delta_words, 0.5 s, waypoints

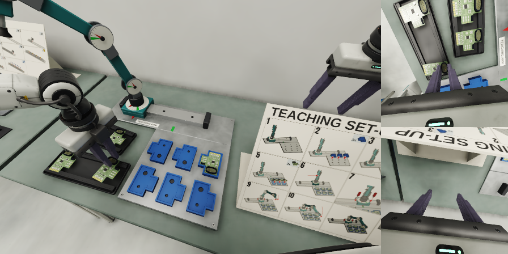R 373 304 345, 6 98 19, -96 0 28, 78. L -246 446 261, 0 100 0, 42 0 91, 20. Base. Head -7 49. Camera 504, 0 75 66, 100 0 0

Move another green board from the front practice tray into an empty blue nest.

R down 1 L right 48 up 8 away 1 tipaway 1 cw 37 tipleft 1 close 20 E500500
